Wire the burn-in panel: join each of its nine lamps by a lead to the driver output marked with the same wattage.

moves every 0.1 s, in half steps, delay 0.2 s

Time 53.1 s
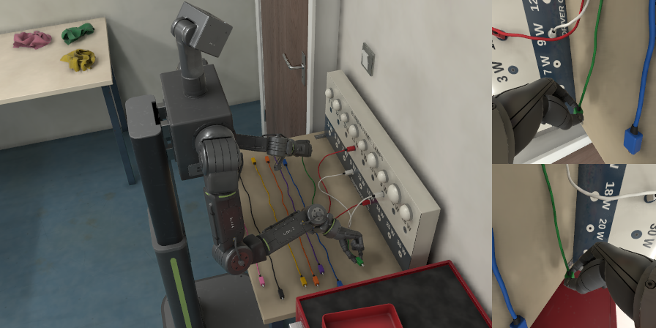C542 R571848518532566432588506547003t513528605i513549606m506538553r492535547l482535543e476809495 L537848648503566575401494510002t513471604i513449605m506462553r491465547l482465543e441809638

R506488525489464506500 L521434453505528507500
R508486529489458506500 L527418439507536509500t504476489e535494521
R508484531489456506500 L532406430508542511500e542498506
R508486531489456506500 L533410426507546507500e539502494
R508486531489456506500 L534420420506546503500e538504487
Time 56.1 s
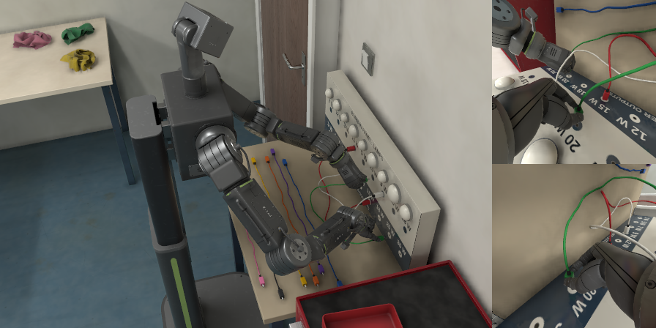C542 R589848539576563489477543587003t513528605i513549605m506538553r491536547l482535543e514784474 L580819576562564546478458588002t513470604i513450605m506462553r492464547l482465543e497793628

hold
R506498501502500498500 L505500505
R512496502 L511498508502500498500e513486508
R514496504502500498500 L513498508e519480511
R511496506 L511498508e518480513
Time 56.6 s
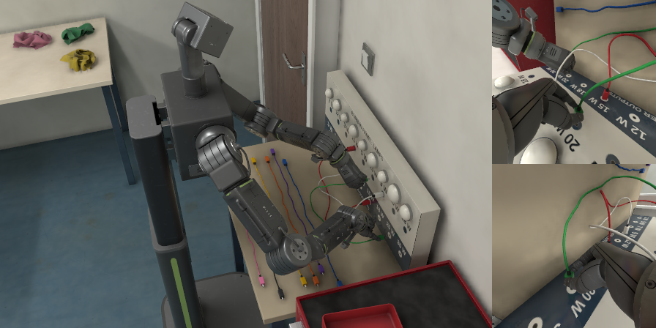C542 R590848539577563489477543588003t513528605i513549605m506538553r491536547l482535543e515784474 L580819577562563546478458588002t513470604i513450605m506462553r492464547l482465543e498793628

R509498505 L509500505
R508498503 L508498503
R504498503 L504498503
hold
R502498502
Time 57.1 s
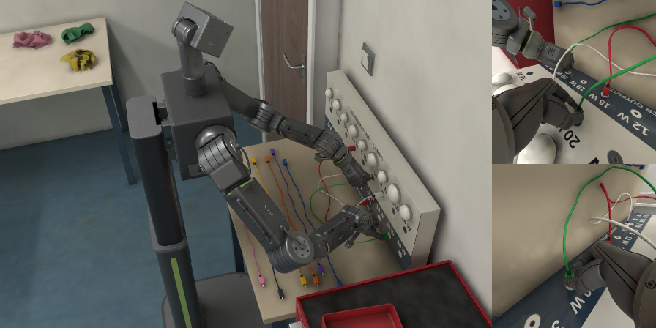C542 R592848540577563489478542588003t513528605i513549605m506538553r491536547l482535543e516784475 L583819578563563546478457588002t514470604i513450605m506462553r492464547l482465543e500790630

hold
hold
hold
Rt503529486i506471484r500500499 L502498502t503473487i505526487
R502496502t504531484i507470482 L504496503t504471485i506528485
R508496503t504532484i507469482 L507496505i506528484
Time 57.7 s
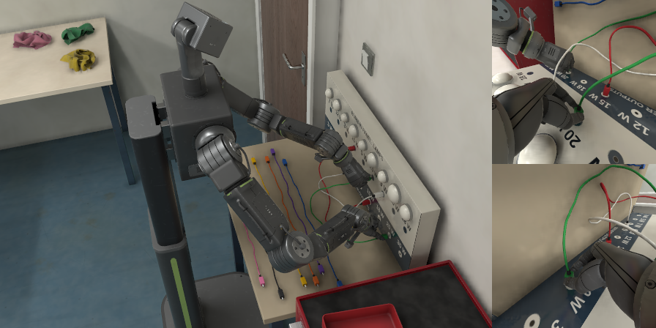C542 R593848540577563490478542588003t514528605i513549605m506538553r491536547l482535543e516784476 L583819578563563546478457588002t514470604i513450605m506462553r492464547l482465543e501789630

R512498504 L511498508t503471485
R516498502 L515500510
R520498503 L518500513
R524500501 L520502513
R526500502500502498500 L522502515
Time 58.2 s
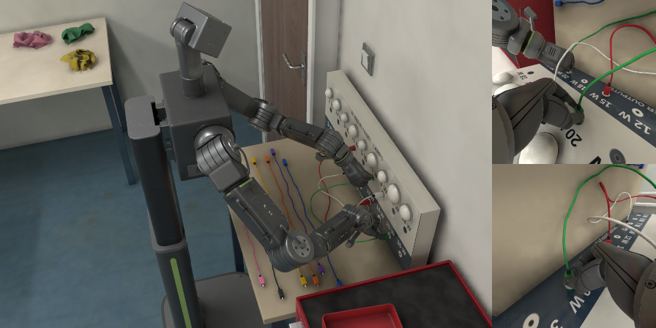C542 R593847540577563490477542588002t515529605i513549605m506538553r491536547l482535543e517784476 L583818578563563546478457588001t515470604i513450605m506462553r492464547l482465543e501789629

R524500501t502531484 L522502515
R522500501 L522504515
L520504515
hold
hold
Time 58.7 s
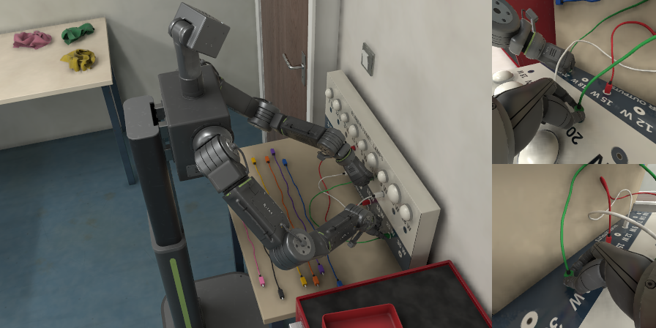C542 R595847540577563490478542588002t515529604i513549606m506538553r491536547l482535543e519784478 L585818578563563546478458588001t517470604i513450605m506462553r492464547l482465543e502788629

hold
hold
R518500503 L520506517
R520500505 L520508517
L522508517
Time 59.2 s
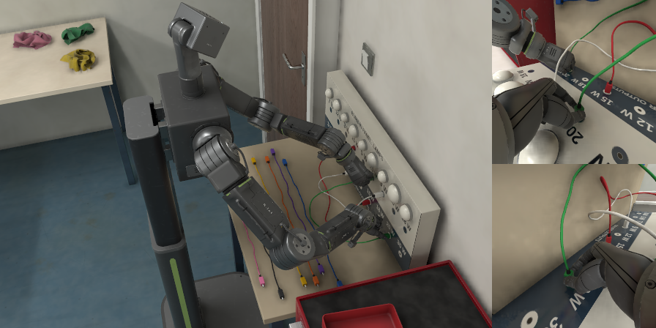C542 R595847540577563490478542588002t515529604i513549606m506538553r491536547l482535543e519784478 L585818578563563546478458588001t518469604i513450605m506462553r492464547l482465543e502788629

L522508517
hold
hold
hold
hold
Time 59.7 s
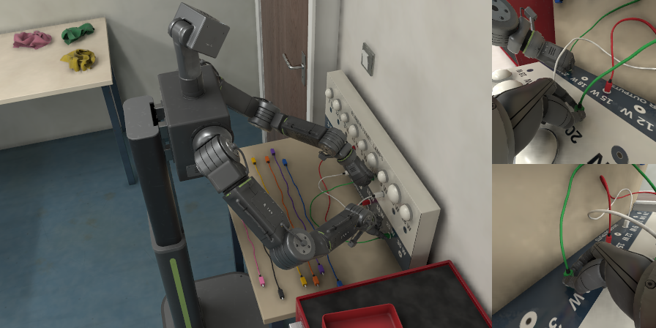C542 R595847541577563489478542588002t516529604i513549606m506538553r491536547l482535543e519784479 L586818579563563546478458588001t518469604i513450605m506462553r492464547l482465543e503787629

R506498501t500517494i503483493 L505502507t499485494i503516494
R494498501t499500500i500499500 L494498499t500501500i500501500
R492500501t500499500i499501500 L492498499i500499500
R490498501t499499500i498501500 L492496499t500501500
R484490502t500499499i499502499 L484490496t500501500i500498500
R473480502t500499499i500503499 L475480488t500502500i500498500e505492509
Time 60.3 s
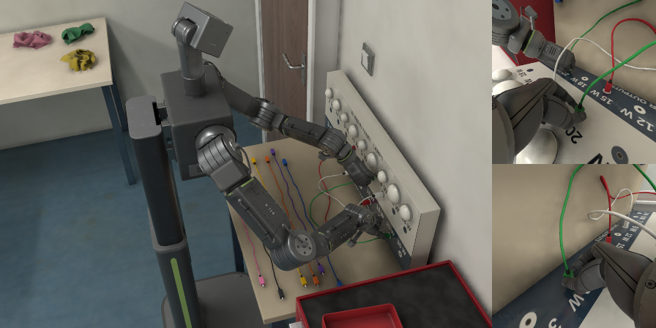C542 R595847541577563489478542588006t516526605i514551606m506538553r491536547l482535543e518784477 L586818579563563546478458588004t519472604i513448605m506462553r492464547l482465543e502788629

R463472507t499494500i500507500m500498503r500500502l500499502 L466472481t497507500i499495500m500501503r500500501l500501502e512484514
R456466508t497494500m500499503r500499503 L463466476t495507500i499496500m500500505r500502505e518476517
R458468508t497496500i499503500m500498506r500498506l501498504 L467466479t496505500i500498500m500500505l501502505e516478512
R465472505t498499500m499499506l500500503 L472472484t497502500m500500503r500501502l500501503e515482508
R477482503m499500505r500500503l500500503 L483482491r500500502l500500503e510488503
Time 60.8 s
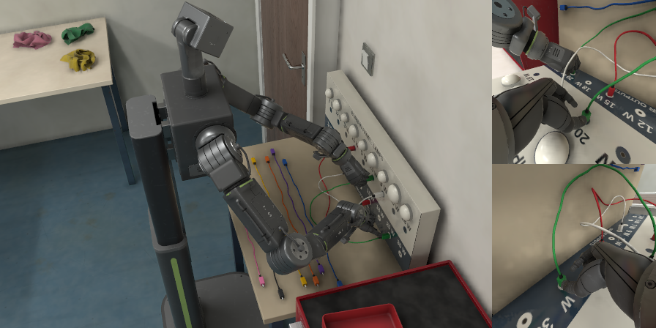C542 R589843541577563489478542588014t514521604i513558606m506537555r491535549l481534545e515784474 L580814575563562546478458588013t515478604i513442605m506462557r492466550l482466545e503786631

Rm500500502r500500502 Lm499500502l500500501
Rm500501502r500500502 L496496499l500500501
Lm500500502r500500502l500500501
Rr500500501l501500501
Lm500500501r500500502l501501501
Lm500500501
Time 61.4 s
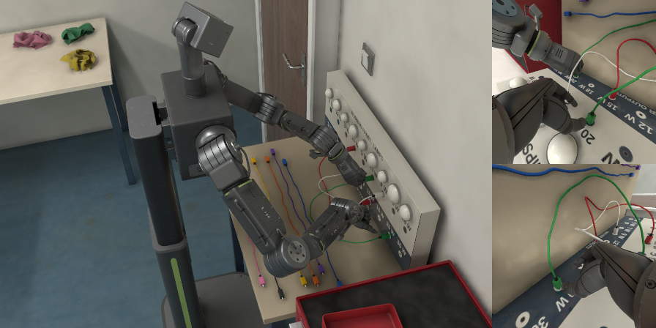C542 R585840542577563489478542588014t513520604i512558605m505536562r491534555l482534549e513783471 L578811573563563546478457588014t513479604i513442605m505463561r492466554l482467549e505784632

Rl500499501
L496498499m500500501
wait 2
R490496501502506500500t500503500i501497500 L486496502495498495500
R480496499504514499500t500507499i501493499m500500499r500500499l500500499 L471496502487496490500t500495499i500504499m500501500r500500499e486508528
R469494493507524497500t500502500i500498500m500500501r501500500l501500500 L448498511480490485500t499499500i499501500r499500500e471516548
R459492488507532495500i499501500m500500501r500500501 L432504521477484480500t500499500i500501500e454528556
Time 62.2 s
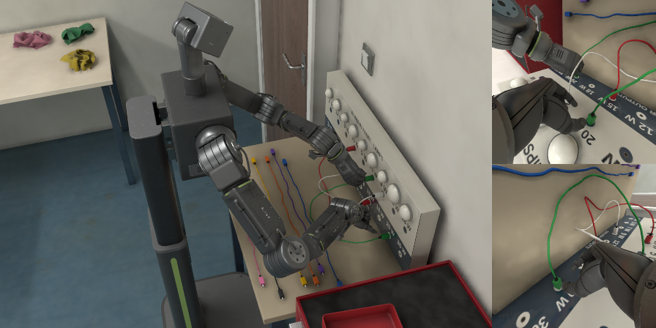C542 R585840541577563488480541589012t513522604i513556605m505537562r491534555l482533550e513783471 L577811573563563546477459588014t513479604i513443605m505463562r492466555l482468550e505784632

R458492482509536493500r500500501 L424516539475476480500t501494499i501506499m500500499r500500499l500499499
R459494478509538493500 L423526558477470480500t500500501i500501500m500500501r501500500l500499500e408560549
R464498473511540492500t500499500 L425536572478464483500t500496499i500504499m500499500r500500499e394560545
R468498473511540492500 L428542580482460485500t499503501i499497501m500500501r500500501l500500501
R470500469511542494500 L429544585484458488500
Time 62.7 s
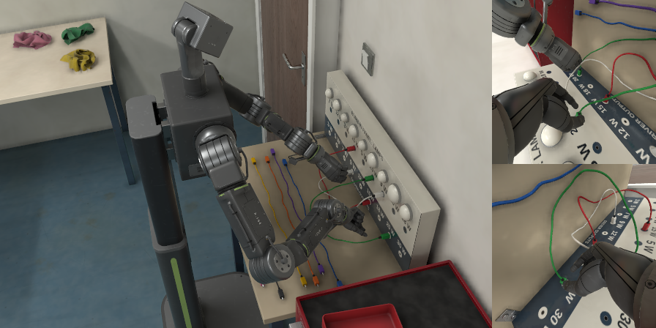C542 R577839537575561474503536593010t513523604i512556605m505537563r492534556l483533550e504788469 L563813579565561545459479589007t513475604i513447604m505464562r492466555l482467549e493791643

R470500467509540493500 L429544587484456488500
R471502463509540493500 L429546587483456490500
R471502461509540493500 L429546587485456490500
R471504461509542493500 L429544585485456492500e392516521
R471504461509542493500 L429544585485456492500e382518507
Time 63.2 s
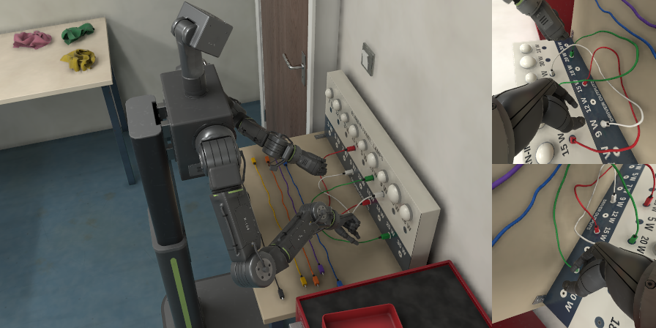C542 R571839530567561458532527591011t513523604i512556605m505537563r492534556l483533550e491793469 L547823597555563555432495574010t512477605i513445605m505464562r492466556l482467550e470800652

R471504461509540491500 L429544587485456492500e384510503
R471502461511540492500 L431546589485456494500
R471502460509540493500 L436542592485456494500
R473504462511540494500 L444540593484456496500e417490504
R473504462509540493500 L457534587490456499500e427498485
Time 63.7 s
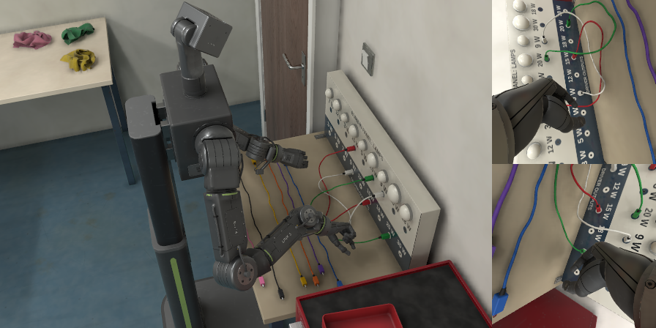C542 R565840521555562444559518579011t513523604i512556605m505537563r492534556l483533550e479798472 L532832616540567562413507549011t512477605i513445605m505464562r492466556l482467550e446802655

R475506464509540493500 L468528578493456503500e439510461
R475506464509540493500 L478522566499456508500e460522444
R479510467511540494500e467516530 L486520557503454510500e476530430
R482514471511540494500e473516532 L491522549505454511500e492534418
R484518473511540494500 L494526542506454511500e501532411
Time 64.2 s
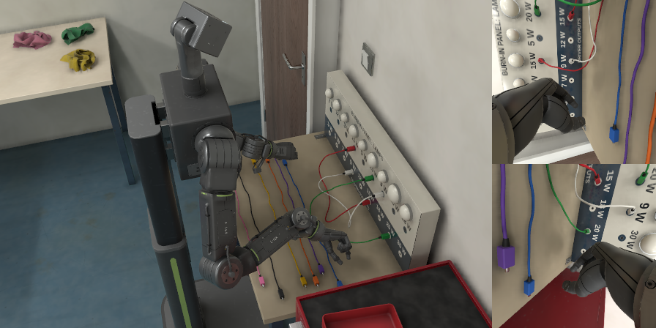C542 R559841512540564435580509559011t513523604i512556605m505537563r492534556l483533550e469801476 L523839633519572567402508518011t512477605i513445605m505464562r492466556l482467550e432802652

R487524480509540493500 L495530538506454511500e509530406
R488528482509538493500 L495534532505456511500e518528406
R494528489507532495500 L497536524503462507500e515522413
R495524493507526497500 L498536514500472502500e513516425
R498516498 L497526504500484500500e507508449
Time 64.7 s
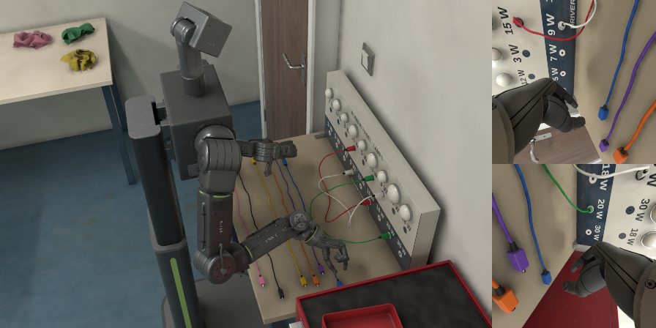C542 R556846507524568431594501534011t513523604i512556605m505537563r492534556l483533550e464805484 L521845642490570571401501485011t512477605i513445605m505464562r492466556l482467550e431808635

R498508500502508498500 L498514500
hold
hold
hold
hold
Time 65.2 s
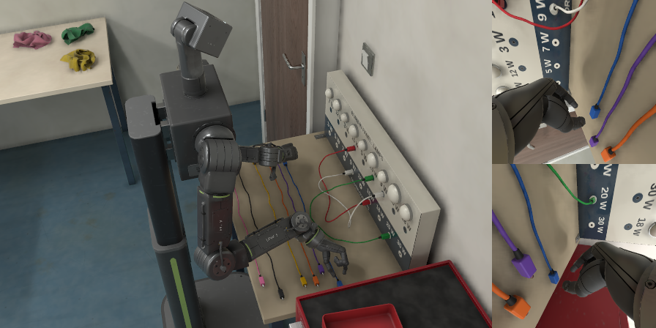C542 R555849506518570431597499524011t513523604i512556605m505537563r492534556l483533550e463807489 L521849643483569570403501476011t512477605i513445605m505464562r492466556l482467550e433810625

hold
R498498498 L500500500
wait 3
R501512492t500501500 L497512504t500498500i500501500
R502526486498500500500t500505499i501495499m500500499r500500499 L495526509500500502500t500499500
R502534484t500501500i500499500 L495536509
R499536490t500504499i501496499 L495536507
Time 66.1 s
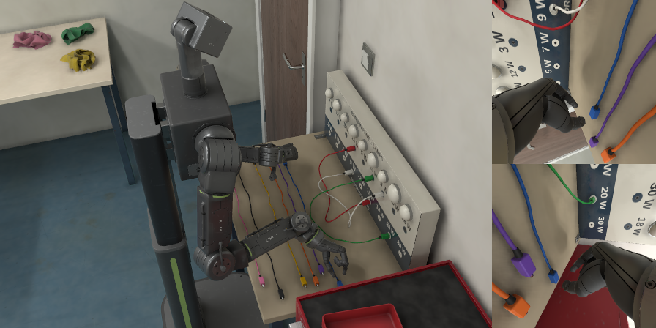C542 R556849506518570431597499525011t513523604i512556605m505537563r492534556l483533550e463807489 L521850643483569570403501476010t512477605i513445605m505464562r492466556l482467550e433810625

R501534496t500499500i500502500 L497534504
R500530500m500500501 L500528502
Ri499502501 L500518502
R498508500
hold
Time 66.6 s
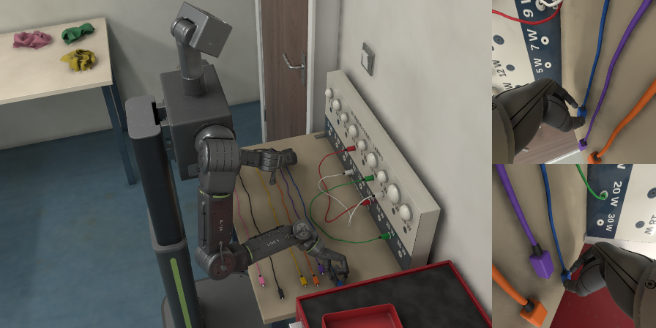C542 R556857504518569430597500525008t513525604i513554605m505537562r492534555l483533550e464807490 L520857644482569570403500476009t512476605i513445605m505464562r492466556l482467550e434811625

R498500500t500501501i500497500 Lt500497500i500503500
Rt500504501i501494500 Lt500495500i500505500
Rt500504500i501494500 Lt500495500i500505500
Rt500506500i501494500 Lt500495500i501505500
Rt500504499i500496499 Lt501497499i501504499
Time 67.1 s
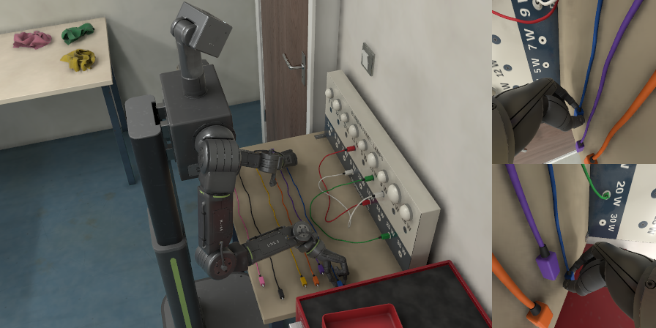C542 R556858504518569430597500525007t513525605i513552606m505537563r492534555l483533550e464807490 L520858645482569570403500476006t513474605i513448605m505464562r492466556l482467550e434811625

Rt500509497i501492497m500500498r500500499l500500499 Lt501492497i502509497m500500498r500500498l500500499
Rt501514495i502487495m500500497r500500497l500500498 Lt501487495i502513495m500500497l501500498
Rt501515495i502486495 Lt501486495i502513495r500500497
R500496502t502515495m500500497l501500498 L500498498i502513495m500500497l501500498
R497486506r500500498l501500498 L501488494r500500498l500500498
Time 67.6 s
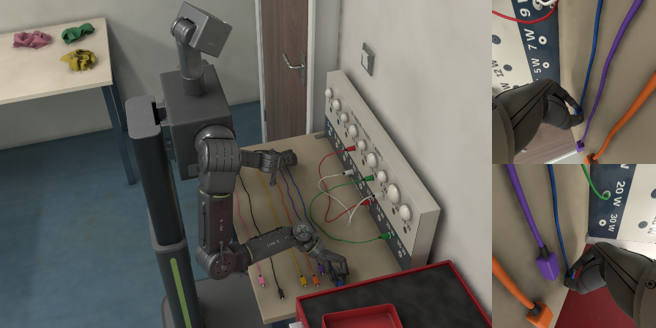C542 R556858504518569430597500525003t513528605i513550606m505537561r492534554l482533549e464807490 L520858645482569570403500476002t513472604i514450605m505464561r492466554l482467549e434811625

R497474510500498500500i503486494m500500497r500500498 L501474490m500500497r500500498l500500498
R496468514498490502500r500500498l500500498 L504466486502510502500r500500498l500500498
R498466516493480503500 L504466484503520505500
R497466520491472505500m500500497r500500498l500500498 L505468482505528507500m500500497r500500498l500500498
R497466520491468505500 L505468482505532509500
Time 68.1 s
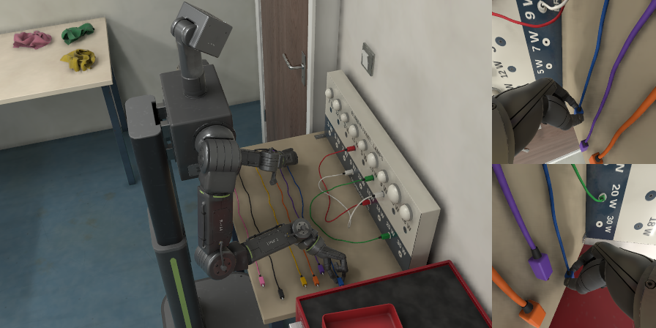C542 R556855505519569430597500526003t513528605i514549605m505537557r492534551l483533546e464807490 L521855643483569570403499477002t512472604i514450605m506464557r492467551l482467546e434811624

R497470518493470505500 L506472485505528509500
R498478514493476505500i501486495m500501498r500501499l500501499 L506476487503524507500t502487496m500499499r500499499l500499499e490496511
R499486508
hold
Lm500499499r499499499l500499499
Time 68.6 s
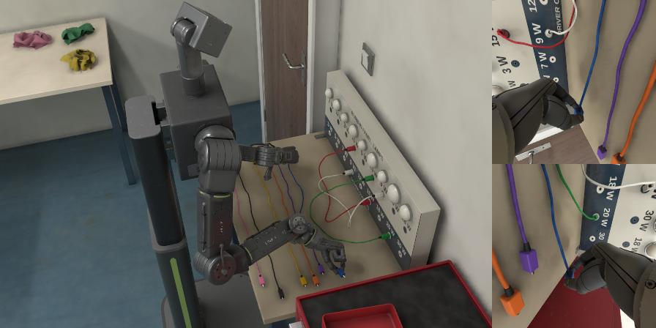C542 R556848509531566432589505545003t513528605i515549605m505537554r492534549l482533544e464804483 L523849640494566575400494497002t513472604i514450605m506463554r492466549l482467544e431810629

Rr499501499l500501499
hold
R497498504500498500500t503517494i502483493 L500498500500502500500t503483494i502516493r500499499
R496492514500494500500t504525489i504475488r500501500 L504496503502508502500t504475490i504523489m500500501
R492484527498488502500t504526488i505474487 L511494508503514505500t504474488i505524488
R485474546495480503500t504527488 L520492513505524507500
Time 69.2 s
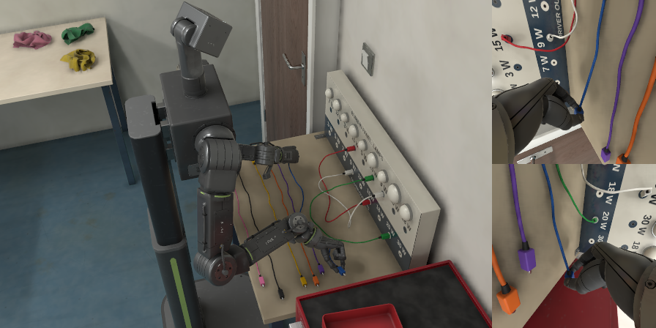C542 R556848509532565432588506548003t513528604i513549605m505538553r491535547l482535543e465804482 L523848639496566575400494500003t513472604i513451605m506462553r491465547l482465543e431809629

R481464564493474505500t504526488 L528490516505532509500i505525488
R478456582491466505500 L532490517505538509500
R480450594489462505500e526504504 L534488517505540509500
R485450603489458506500 L534488519505540511500
R493452606489456506500 L534488519506540511500
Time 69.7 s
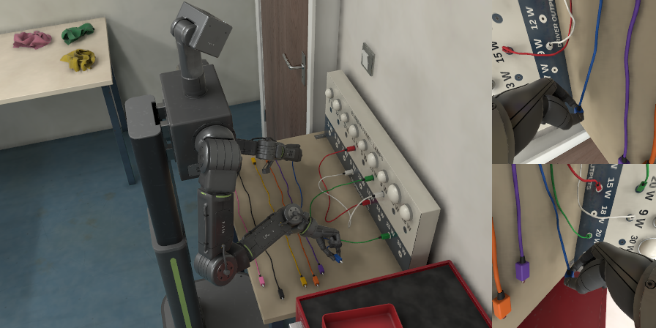C542 R554842520541564435579510560002t513529604i514549605m505538553r492536547l482535543e465804482 L528846642506564577402488517002t513470604i513450605m506462553r491464547l482465543e433808636

R502456609489456508500 L536488519506542511500
R510460611489456508500 L536488519507542509500
R516460611489456508500 L534488519506542511500
R520462610489454506500 L534488519505540511500t502476489i505526486m500500499
R521462606491454505500 L532490517505540511500
